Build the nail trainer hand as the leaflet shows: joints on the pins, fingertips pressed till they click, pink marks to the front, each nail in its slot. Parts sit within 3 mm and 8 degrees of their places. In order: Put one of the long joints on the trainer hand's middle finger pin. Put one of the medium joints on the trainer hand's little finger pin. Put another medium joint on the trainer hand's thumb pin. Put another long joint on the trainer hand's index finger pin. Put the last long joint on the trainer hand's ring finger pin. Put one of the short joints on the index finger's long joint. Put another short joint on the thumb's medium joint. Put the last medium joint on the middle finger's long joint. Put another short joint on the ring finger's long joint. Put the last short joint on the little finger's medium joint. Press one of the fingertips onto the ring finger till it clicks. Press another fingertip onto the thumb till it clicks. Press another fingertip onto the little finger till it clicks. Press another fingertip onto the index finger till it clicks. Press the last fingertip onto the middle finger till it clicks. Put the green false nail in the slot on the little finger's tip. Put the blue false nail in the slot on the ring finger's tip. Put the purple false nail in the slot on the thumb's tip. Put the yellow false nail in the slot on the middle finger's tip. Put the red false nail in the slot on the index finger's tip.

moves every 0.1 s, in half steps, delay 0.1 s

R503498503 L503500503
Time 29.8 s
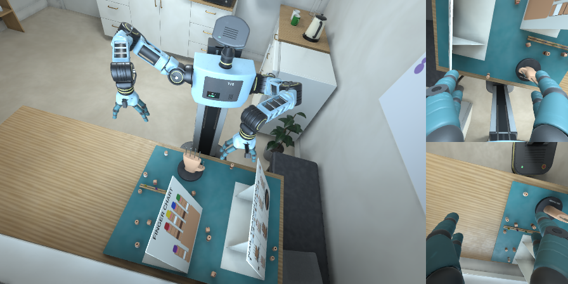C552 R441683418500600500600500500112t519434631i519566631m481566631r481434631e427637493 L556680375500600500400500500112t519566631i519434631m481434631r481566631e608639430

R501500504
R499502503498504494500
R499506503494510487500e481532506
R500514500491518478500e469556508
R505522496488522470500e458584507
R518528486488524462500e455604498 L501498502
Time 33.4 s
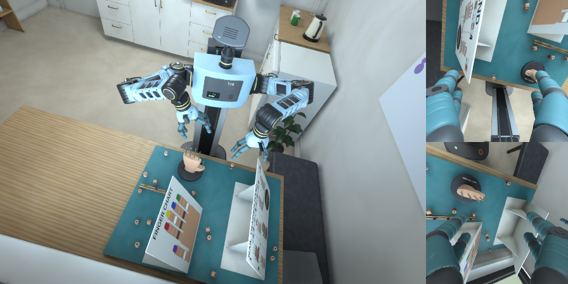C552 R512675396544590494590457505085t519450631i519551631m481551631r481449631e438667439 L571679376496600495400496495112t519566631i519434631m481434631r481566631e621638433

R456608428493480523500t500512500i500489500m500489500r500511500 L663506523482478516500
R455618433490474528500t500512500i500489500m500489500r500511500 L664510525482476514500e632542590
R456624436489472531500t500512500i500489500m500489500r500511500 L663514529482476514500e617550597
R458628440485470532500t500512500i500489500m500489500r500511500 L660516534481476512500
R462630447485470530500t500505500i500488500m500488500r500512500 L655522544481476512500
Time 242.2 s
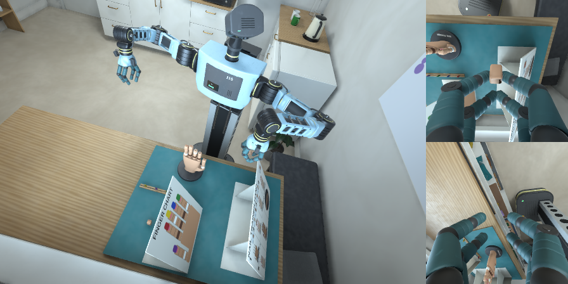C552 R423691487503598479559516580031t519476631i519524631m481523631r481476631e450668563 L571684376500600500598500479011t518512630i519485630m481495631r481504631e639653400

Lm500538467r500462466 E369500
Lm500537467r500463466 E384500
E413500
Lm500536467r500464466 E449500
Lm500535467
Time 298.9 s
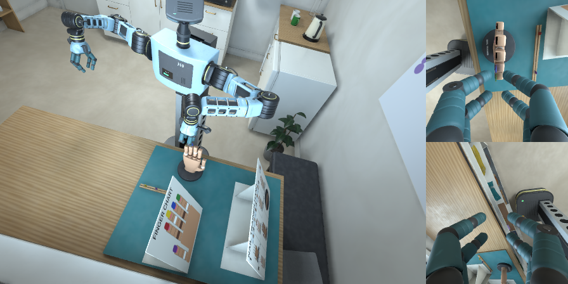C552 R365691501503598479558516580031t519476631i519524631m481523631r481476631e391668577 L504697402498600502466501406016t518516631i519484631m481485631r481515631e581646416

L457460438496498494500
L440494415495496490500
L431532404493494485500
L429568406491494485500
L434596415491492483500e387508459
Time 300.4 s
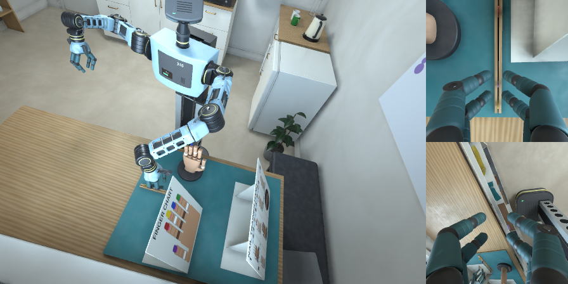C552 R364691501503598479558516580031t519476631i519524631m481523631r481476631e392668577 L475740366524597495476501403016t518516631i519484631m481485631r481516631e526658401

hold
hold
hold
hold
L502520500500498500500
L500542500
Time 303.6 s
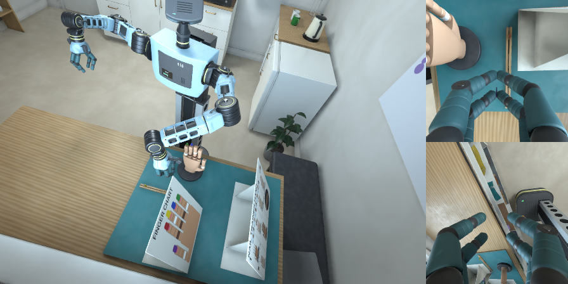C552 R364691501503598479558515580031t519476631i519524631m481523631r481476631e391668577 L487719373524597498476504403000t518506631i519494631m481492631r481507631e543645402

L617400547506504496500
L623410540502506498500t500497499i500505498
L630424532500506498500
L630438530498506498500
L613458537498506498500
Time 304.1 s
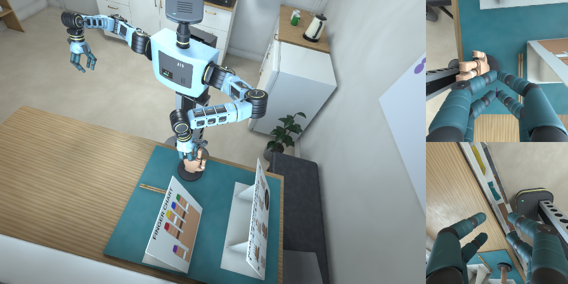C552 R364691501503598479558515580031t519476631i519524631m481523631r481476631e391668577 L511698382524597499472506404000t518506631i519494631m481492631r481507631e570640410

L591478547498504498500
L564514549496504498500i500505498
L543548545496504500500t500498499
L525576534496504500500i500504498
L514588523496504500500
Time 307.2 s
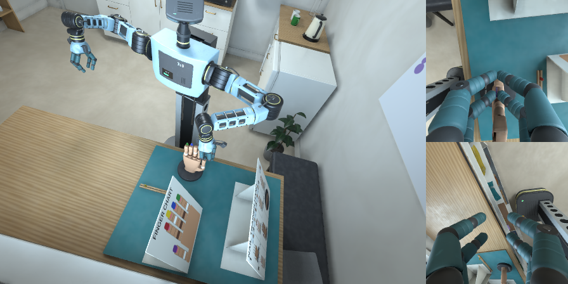C552 R365691500503598479558516580031t519476631i519524631m481523631r481476631e391668577 L531716393522597493467501406000t518506631i519493630m481492631r481507631e590654423

L500506502
L502508502
L502508502
L502508502
L502508502
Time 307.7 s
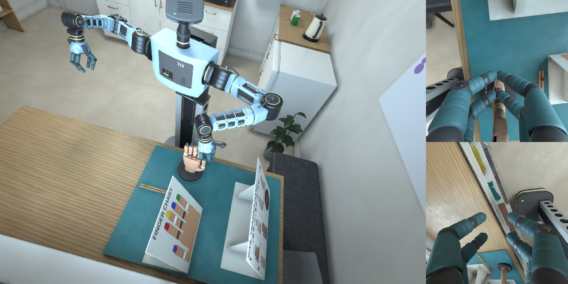C552 R365691500503598479558516580031t519476631i519524631m481523631r481476631e391668577 L531717393523597494467502406000t518506631i519493630m481492631r481507631e589654422

L502506502
hold
hold
hold
Lt500500499i500502499m500504498r500496498
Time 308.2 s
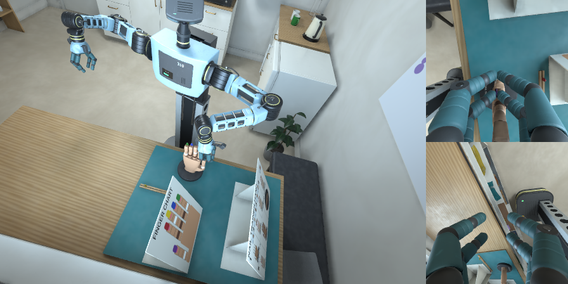C552 R365691500503598479558516580031t519476631i519524631m481523631r481476631e391668577 L531719393523597493467501406000t518506631i519493630m481492631r481507631e589654422

Lt500505500i500497500m500499499r500501499
Lt500510500i500490500m500494500r500506500
Lt500511500i500488500m500493500r500508500
Lt500507501i500491501m500493501
Lm500496500
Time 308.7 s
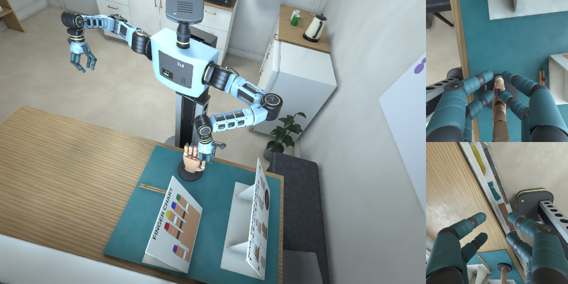C552 R365691500503598479558516580031t519476631i519524631m481523631r481476631e391668577 L531719393523597493467501406015t518516631i519485631m481487631r481513631e589654422

L502486502i500499500
L502464502t500499500i500501500
L501432492
L498400474498500500500
L490384445496498498500t500499500
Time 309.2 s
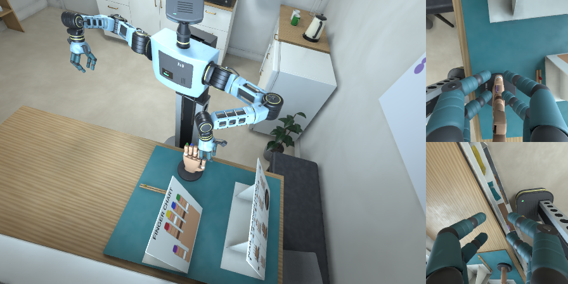C552 R365691500503598479558516580031t519476631i519524631m481523631r481476631e391668577 L531711392522597493466501406018t518517631i519483631m481484631r481515631e590653423

L479386414494498498500
L460400393492498497500t500499500i500501500
L435414385
L406428394492500499500
L378440414492500501500
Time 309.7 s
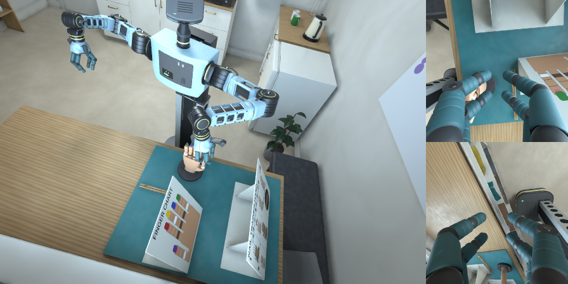C552 R365691500503598479558516580031t519476631i519524631m481523631r481476631e391668577 L523690373524597491468499405016t518516631i519484631m481484631r481515631e579643416

L358452441492498501500
L344464466494498504500
L337480485496498506500
L335500501495498508500
L340526514497496510500
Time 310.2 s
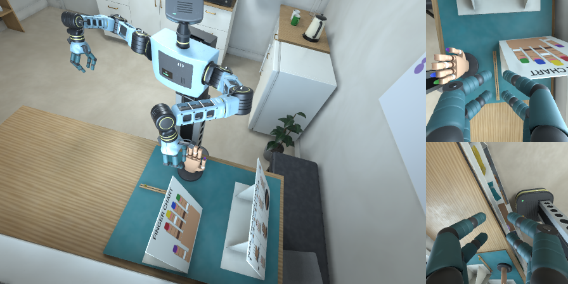C552 R364691501503598479558516580031t519476631i519524631m481523631r481476631e391668577 L492682362523597488469496405016t518516631i519484631m481484631r481515631e550635406

L350554522501496512500
L367582528503496512500e396536500
L387610531505498514500e418546500
L411630529505496516500
L434646525507496519500
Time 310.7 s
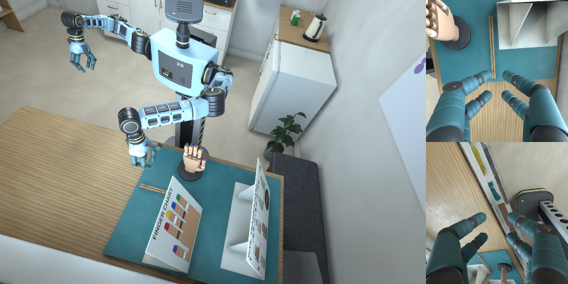C552 R364691501503598479558516580031t519476631i519524631m481523631r481476631e391668577 L463696367517598491472496404015t518516631i519484631m481484631r481515631e525639405

L454654521509496519500
L471660516509496519500
L481654513507498517500
L491640509507498515500
L496614506505498512500
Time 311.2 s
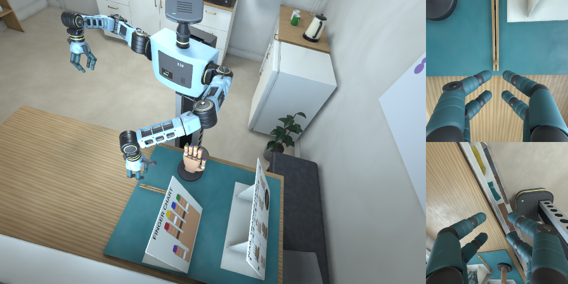C552 R364691501503598479558516580031t519476631i519524631m481523631r481476631e391668577 L454728370506600498475499403015t518516631i519484631m481484631r481515631e519655403

L500586504503498510500
L502556502
L504530500
hold
L504504500500500502500
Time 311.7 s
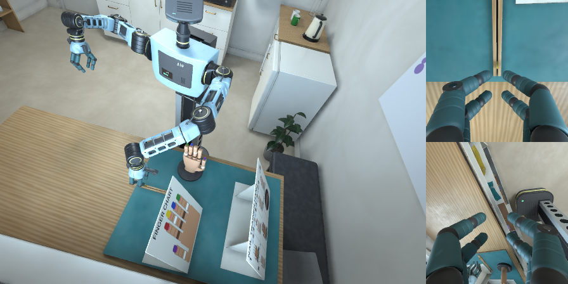C552 R364691501503598479558516580031t519476631i519524631m481523631r481476631e392668577 L453743371501600500476500403015t518516631i519484631m481484631r481515631e518664404

hold
hold
L500520502
L498540502500498500500
L498554502
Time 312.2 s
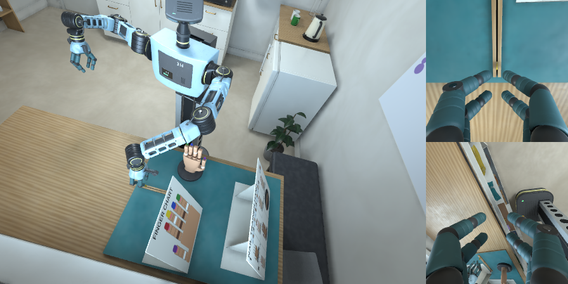C552 R364691501503598479558516580031t519476631i519524631m481523631r481476631e391668577 L453745371500600500476500403015t518516631i519484631m481484631r481515631e519665404

L500552500
L502536500
L504516500
L504504502
hold
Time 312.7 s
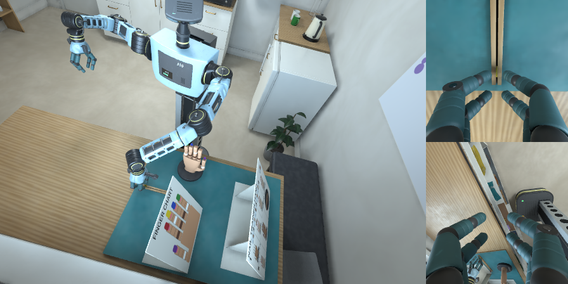C552 R364691501503598479558516580031t519476631i519524631m481523631r481476631e391668577 L453753371500600500477500403015t518516631i519484631m481484631r481515631e515671405

hold
Lt500495500i500505500m500504500r500495500
hold
Lt500495500m500504500
Lt500494500i500505500m500504500r500495500
Lt500495500i500505500m500504500r500495500
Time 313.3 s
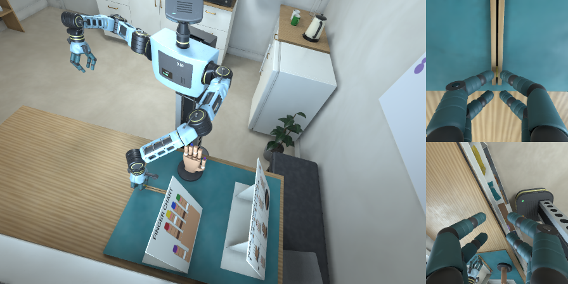C552 R364691501503598479558516580031t519476631i519524631m481523631r481476631e391668577 L453753371500600500477500403007t518511631i519488631m481487631r481511631e516670405

Lt500494500i500505500m500504500r500495500
L502496500t500498500i500502500m500504500r500495500
L504478500t500500499i500500499m500504500
L506452502500500502500t500500499i500500499m500504500
L516416503t500494498i500507497m500505498r500495497
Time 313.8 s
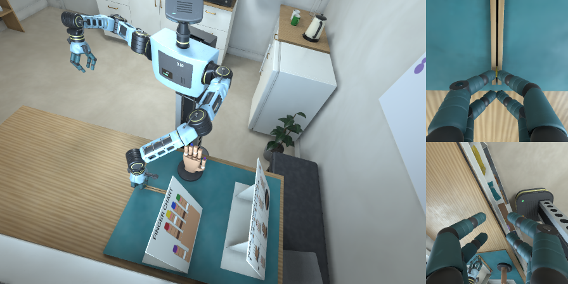C552 R364691501503598479558516580031t519476631i519524631m481523631r481476631e391668577 L453752371500600500477500403000t518507632i519491632m481492631r481506631e516670405

L528388506t500490497i500513495m500510495r500489494
L551372512502502500500t500487495i500518492m500515492r500484491
L571366518
L588368523504506498500i500518491e601426492
L600374528506506498500e610430503
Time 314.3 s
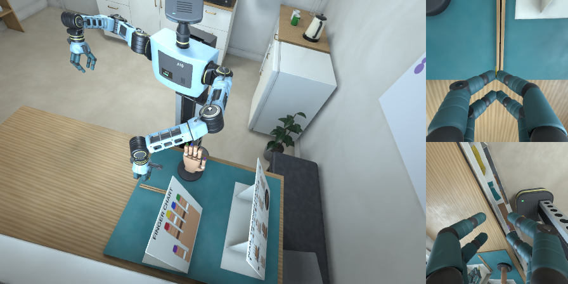C552 R364691501503598479558515580031t519476631i519524631m481523631r481476631e392668577 L459730372499600499476499403000t518505631i519492631m481494631r481505631e529657401

L606380534506508498500
L609384539504508498500
L611392549502508498500
L614402561502508498500
L617422575502508498500
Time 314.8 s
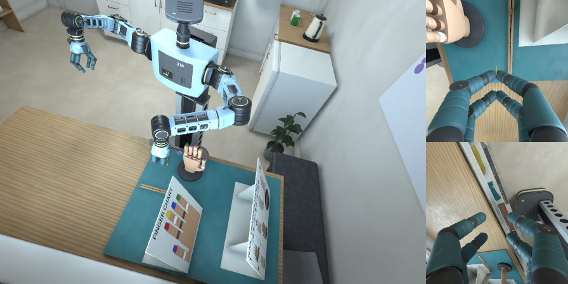C552 R364691501503598479558515580031t519476631i519524631m481523631r481476631e391668577 L481705379499600501471500404000t518505631i519492631m481494631r481505630e554645403

L620444583500508498500
L612466583500506498500
L598482576500506498500
L576494560
L553502542
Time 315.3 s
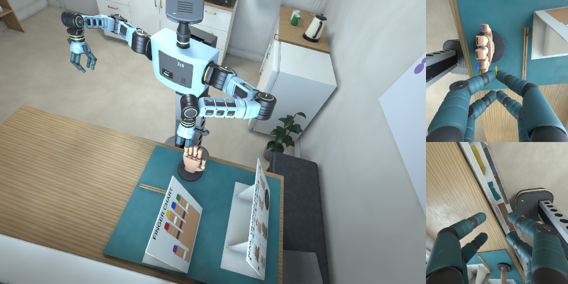C552 R365691501503598479558516580031t519476631i519524631m481523631r481476631e391668577 L504693395498600499467498406000t518505631i519492631m481494631r481505630e579646414

L530504524
hold
hold
hold
hold
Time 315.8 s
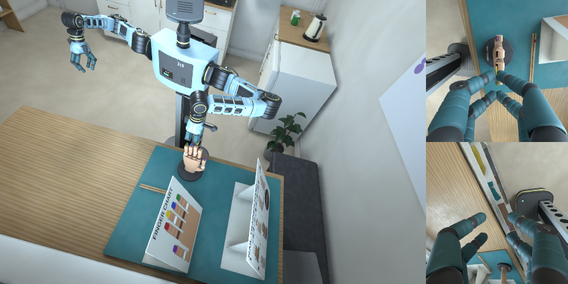C552 R365691500503598479558515580031t519476631i519524631m481523631r481476631e391668577 L511694401499600500466499406000t518505631i519492631m481494631r481505630e585649419

L502504504
L502508504502502500500
L500512504
L500512502
L500512502
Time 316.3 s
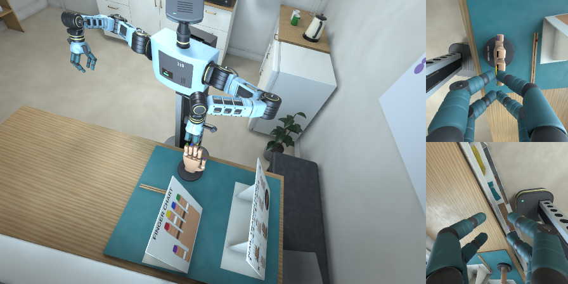C552 R365691501503598479558516580031t519476631i519524631m481523631r481476631e391668577 L510695401499600501465501406000t518505631i519492631m481494631r481505630e585649418

L502510502
L502508502
L502506500
hold
L500502498
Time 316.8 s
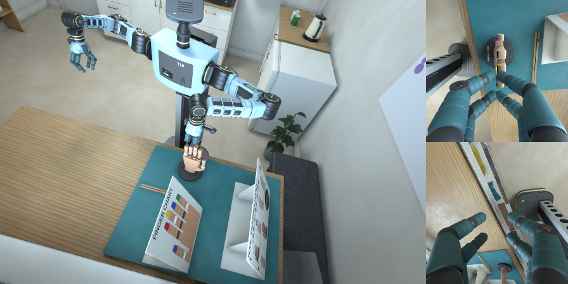C552 R365691501503598479558516580031t519476631i519524631m481523631r481476631e391668577 L510697401499600501465501406000t518505631i519492631m481494631r481505630e585650418

hold
hold
hold
L502500502
L502502502
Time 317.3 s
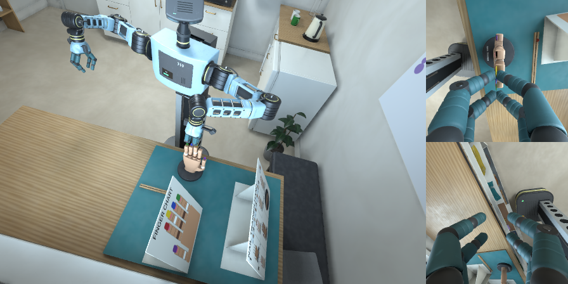C552 R365691501503598479558516580031t519476631i519524631m481523631r481476631e391668577 L510698400499600501465501406000t518505631i519492631m481494631r481505630e584650418

L502504502500500502500
L502506502
L502508502
L502508502
L502510502
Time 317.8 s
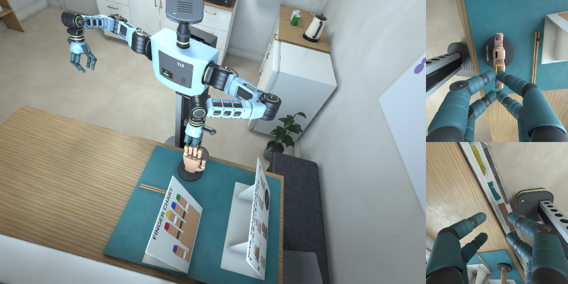C552 R365691500503598479558516580031t519476631i519524631m481523631r481476631e391668577 L510699400499600501465500406000t518505631i519492631m481494631r481505630e585650418

L502508502
L502506502
hold
hold
Lt500492496i500513494m500511494r500489494
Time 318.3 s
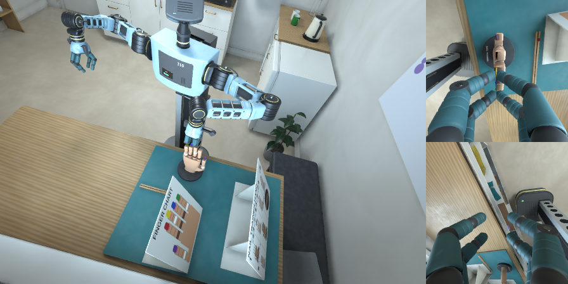C552 R365691501503598479558516580031t519476631i519524631m481523631r481476631e391668577 L510700401499600501465500406000t518505631i519492631m481494631r481505630e585651418

Lt500497498i500505498m500504498r500496498
Lt500501500i500499500m500499500r500501500
Lt500503500i500497500m500497500r500503500
Lt500505500i500495500m500495500r500505500
Lt500511500i500491500m500493500r500508500
Lt500509500i500494500r500508500
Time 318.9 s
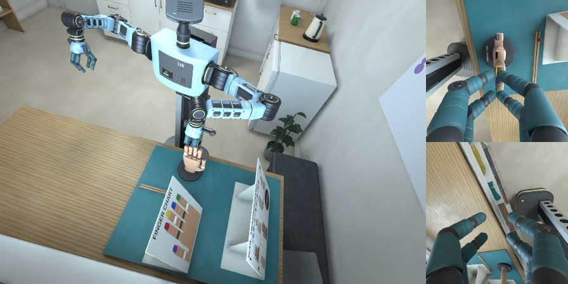C552 R365691501503598479558516580031t519476631i519524631m481523631r481476631e391668577 L510700401499600501465500406003t518508631i519489631m481491631r481508631e585651418

Lt500505500i500497500
hold
Li500501500
L502496502
L502476502498498500500
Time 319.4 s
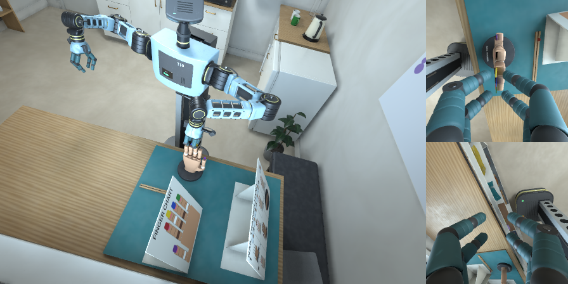C552 R365691500503598479558516580031t519476631i519524631m481523631r481476631e391668577 L510700401499600501465500406016t518516631i519484631m481485631r481515631e585651418

L502452500498494504500e502480506
L492426493493478510500e502476506
L477416482487460515500
L455426456479440518500
L437448427472426520500
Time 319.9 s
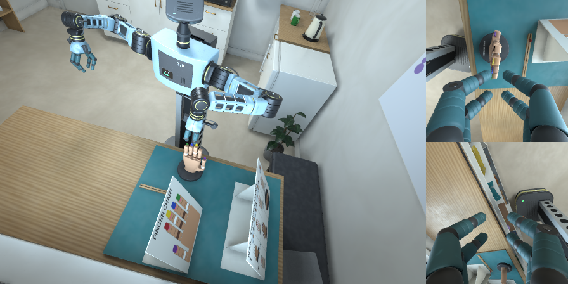C552 R365691501503598479558516580031t519476631i519524631m481523631r481476631e391668577 L508688398493600495479494402016t518516631i519484631m481485631r481515631e585647419

L429472400466414521500
L431492382460404521500
L440502371454398519500e423466462
L448506366453396512500e405464461
L455508360451396506500e381466459
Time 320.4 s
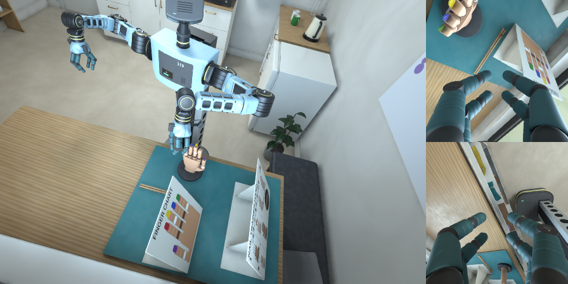C552 R364691500503598479558516580031t519476631i519524631m481523631r481476631e391668577 L494684375494593465545471415015t518516631i519484631m481485631r481516631e573641412

L459508356452398502500
L464510365456408499500
L471510379462424495500
L481510408474448496500
L489508435482470497500
